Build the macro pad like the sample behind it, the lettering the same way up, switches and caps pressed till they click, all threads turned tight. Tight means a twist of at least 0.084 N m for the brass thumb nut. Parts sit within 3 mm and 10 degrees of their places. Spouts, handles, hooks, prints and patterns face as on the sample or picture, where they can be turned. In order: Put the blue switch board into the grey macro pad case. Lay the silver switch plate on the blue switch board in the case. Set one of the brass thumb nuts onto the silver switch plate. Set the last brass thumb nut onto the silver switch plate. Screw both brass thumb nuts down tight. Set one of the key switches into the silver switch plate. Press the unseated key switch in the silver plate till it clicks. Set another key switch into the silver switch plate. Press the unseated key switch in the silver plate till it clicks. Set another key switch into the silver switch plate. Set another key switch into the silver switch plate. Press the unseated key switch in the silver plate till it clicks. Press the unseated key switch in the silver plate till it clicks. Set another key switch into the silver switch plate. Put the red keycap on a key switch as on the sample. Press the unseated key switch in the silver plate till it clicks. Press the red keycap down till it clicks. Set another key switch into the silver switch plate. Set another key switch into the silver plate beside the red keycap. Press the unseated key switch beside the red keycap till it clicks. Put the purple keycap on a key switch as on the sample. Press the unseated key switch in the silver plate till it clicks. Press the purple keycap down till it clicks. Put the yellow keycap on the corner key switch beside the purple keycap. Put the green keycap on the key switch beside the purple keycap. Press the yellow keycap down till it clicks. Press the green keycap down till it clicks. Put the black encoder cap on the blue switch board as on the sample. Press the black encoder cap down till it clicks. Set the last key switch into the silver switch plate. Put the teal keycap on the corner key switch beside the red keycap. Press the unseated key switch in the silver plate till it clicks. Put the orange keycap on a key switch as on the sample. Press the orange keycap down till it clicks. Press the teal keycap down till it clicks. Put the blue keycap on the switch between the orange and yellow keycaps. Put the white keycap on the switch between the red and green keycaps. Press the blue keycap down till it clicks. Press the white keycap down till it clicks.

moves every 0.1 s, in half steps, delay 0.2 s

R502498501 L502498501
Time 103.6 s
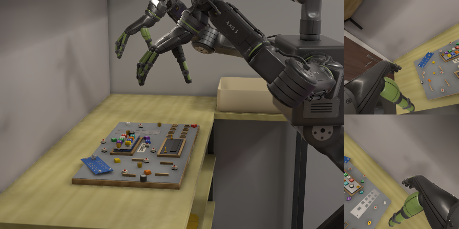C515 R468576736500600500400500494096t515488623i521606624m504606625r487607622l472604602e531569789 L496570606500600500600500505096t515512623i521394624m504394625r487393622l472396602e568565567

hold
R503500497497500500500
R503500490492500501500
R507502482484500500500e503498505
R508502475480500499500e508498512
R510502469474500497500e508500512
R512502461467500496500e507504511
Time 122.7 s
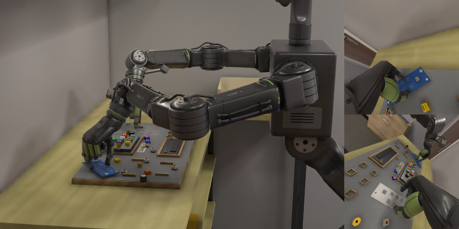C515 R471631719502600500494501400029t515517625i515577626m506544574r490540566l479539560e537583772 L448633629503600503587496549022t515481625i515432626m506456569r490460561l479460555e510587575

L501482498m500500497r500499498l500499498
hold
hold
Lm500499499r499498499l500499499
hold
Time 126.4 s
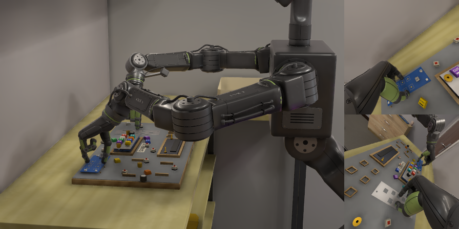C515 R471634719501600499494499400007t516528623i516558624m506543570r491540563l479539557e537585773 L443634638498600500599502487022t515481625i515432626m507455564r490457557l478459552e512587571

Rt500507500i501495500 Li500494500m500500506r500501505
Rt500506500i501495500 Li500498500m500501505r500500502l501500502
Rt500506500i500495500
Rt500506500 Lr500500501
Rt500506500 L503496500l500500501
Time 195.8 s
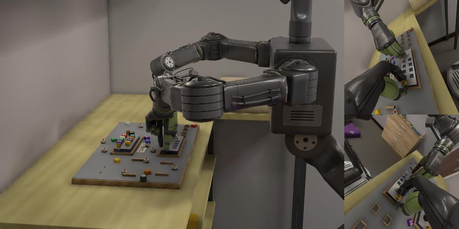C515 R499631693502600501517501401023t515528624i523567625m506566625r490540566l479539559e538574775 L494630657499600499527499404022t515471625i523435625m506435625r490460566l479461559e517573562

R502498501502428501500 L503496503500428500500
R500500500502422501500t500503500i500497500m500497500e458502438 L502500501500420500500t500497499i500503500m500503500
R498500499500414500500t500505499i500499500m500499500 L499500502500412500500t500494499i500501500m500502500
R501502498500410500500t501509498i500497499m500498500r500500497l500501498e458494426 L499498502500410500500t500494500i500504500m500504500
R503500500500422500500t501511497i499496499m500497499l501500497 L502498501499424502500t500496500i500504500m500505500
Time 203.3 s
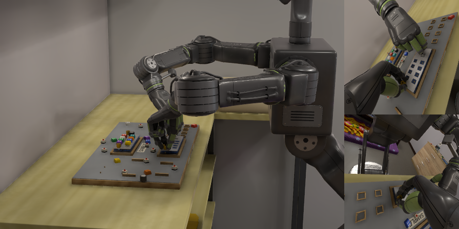C515 R500632693502600502563500422006t515537623i523558624m506557624r490541557l478541552e528575762 L494630658500600499569499428004t516462624i524444625m506443625r490460563l479461557e515571566

R503500500500566500500r500501499e536484541 L500498500502564501500i498505499r500500497l500500498e503500497
R503500500500564500500t501509497 L500498500502564501500
R503500500500566500500 L500498500500566500500t500488496r500499497l500500498
R503500500499566502500 L500498500500566500500
R503500500499564502500e523464516 L502498501500566500500
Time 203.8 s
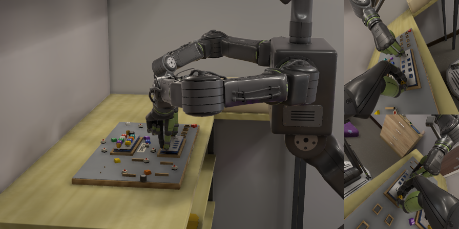C515 R500632693502600502502502400006t516537623i523558624m506557624r490543556l478542551e538572775 L494630658500600500512500401004t516463624i524444625m506444625r491460559l479460554e517571562

R501498498500562500500 L502498501500564500500r499499499l500499499
R501498498500560500500e506478499 L502498501500560500500e476512538
R501500498500560500500 L502498501500558500500
R503500500500560500500 L502498501499560502500t499488496m501505498r500499499l500499499
R503500497502562501500e488498490 L502498501499564502500
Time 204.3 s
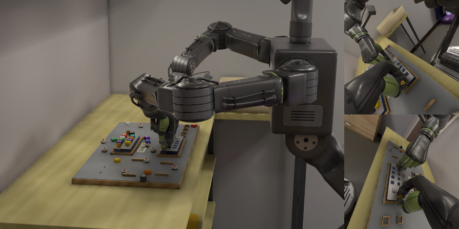C515 R500632693502600501445502416006t516537623i523558624m506557624r490543556l478542551e544564779 L494630658500600500455500411004t516463624i524444626m506444625r490459557l479459552e512576569

R501500498502570501500 L502498501499570502500
R501500498502578501500 L502498501499576502500e474502569
R501500498500586500500 L503498503497584500500
R498500499502590501500e443506440 L503498503497590500500e480494583
R498500499503580500500 L503498503500580500500
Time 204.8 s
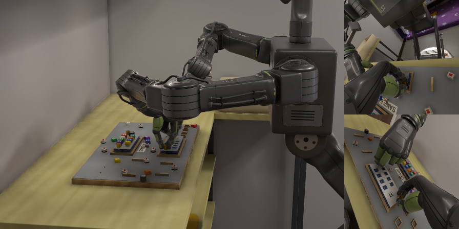C515 R500632693502600500405502468005t516538623i523559624m506558624r490543556l478542551e540564775 L494629658500600500410500456005t516463625i524444626m507443625r490458556l478459551e506578584

R500498500503562500500 L503498500499560502500
R500498500502536501500 L503498500497534500500
hold
hold
Rt501506498 L503496500t499491497i499505498m499504498r500499500
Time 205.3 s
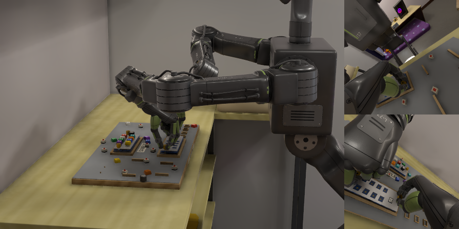C515 R500632693501600500402501521005t516538623i523559624m506558624r490543556l478542551e529566763 L494629658501600500400501508005t516463625i524444626m507443625r490458556l478459551e502578599

R499498502501500498500t500502500i500499500m500499500 Lt500497499i500502499m500501499
Rt500499500i500501500m500501500 Lt500501500i500499500m500499500r500501500
R500496500500496500500t500497500i500503500m500504500 L503496500499498502500t500503500i500497500m501497500r500501500
R502496501500476500500t500497500i500504500 L503496500499478502500t500505500i500495500m500495500
R502496501500454500500i500502500m500503500e530492538 L501496498500454500500t499508500i500491500m500491500r500500503l500500503e510496464
R503498500500430500500 L501498498500432500500t500506500i500493500m499494500r500501504l500501503
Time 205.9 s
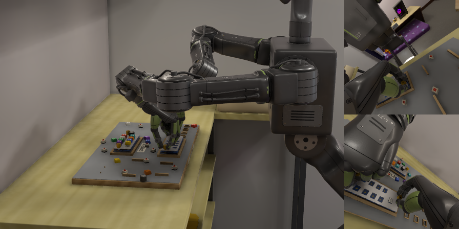C515 R500631693502600500402502520009t516535624i523560624m506559624r490543556l478542551e529566762 L494629658500600500400500508009t516465625i524442626m507442626r490458556l478459551e502577599

R504498498500414500500i500499500e554496563 L503498497499416502500t500503500i500497500r500501507l501502506
R503498500499412502500t500497500i500501500m500502500r500498503l500500502 L503498497500414500500
R502498501499418502500t500496501i500502501m500503501r500498506l501498505 L503498497502420501500m500501500r500500504l500500503e525498430
R502498501497428500500i500503501r500498506l500499503 L503498497502428501500l500500502
R501496498497436500500t500497501r500500503l501498505 L501498498503436500500r500500502
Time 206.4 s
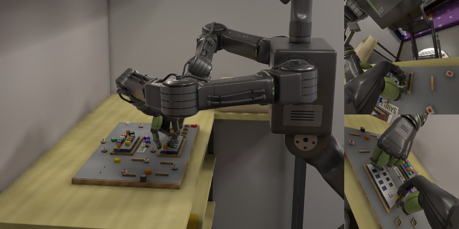C515 R500631693502600502410503457014t515533624i524562624m506562624r490542557l478542552e540564776 L494629658500600499415499447023t515472625i524435626m506434626r490460563l479461557e506577583

R500498500499440502500r500500502 L503498500501440498500e523490454
R500498500500442500500r500500502 L503498500500444500500l500500501
R500498500500440500500i500501500l500500502 L503498500500444500500
R501498498500438500500r500500502 L503498500500442500500
R503498500500434500500r500500502l500500501 L503498500500436500500e520474470
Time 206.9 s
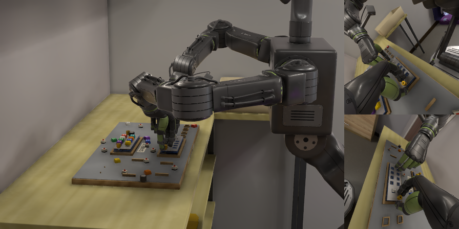C515 R500632693502600501452502412021t515529625i524564625m506565625r490540563l479539558e544563779 L494629658500600499462499407022t515472625i524435626m506435625r490460566l479461559e512575569

R503498500499432502500 L503498500500434500500
R503498500499434502500 L503498500500436500500
R504500498500434500500 L504498498500436500500
R503500500500434500500e462512461 L506498499500436500500e502484501
R501498498500434500500 L503498500500434500500
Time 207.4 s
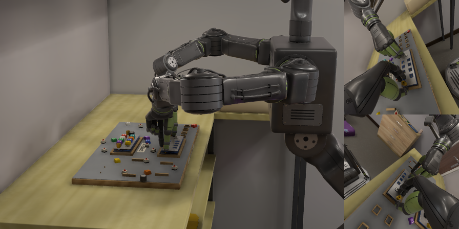C515 R500631693502600501511501401022t515528625i523565625m506565625r490540566l479539559e538571775 L494630658500600499521499402022t515472625i524435626m506435625r490460566l479461560e517569563

R501498498502428501500 L502498501500428500500
R500498500502422501500t500503499i500497500m500497500e458506441 L500496503500422500500t500498500i500501500m500501500
R500500500500414500500t500506499i500499500m500499500 L500498503500414500500t500494498i499503499m500503499r500500499l500500499
R503500500500408500500t500510498i500498500m500498500r500500497l500500497e458500426 L500500503500410500500t500495500i500505500m500505500r499500500l500501500
R503500500500420500500t501511497i500497499m500498499l501500497 L503500503499422502500t500496500i500505500m500505500
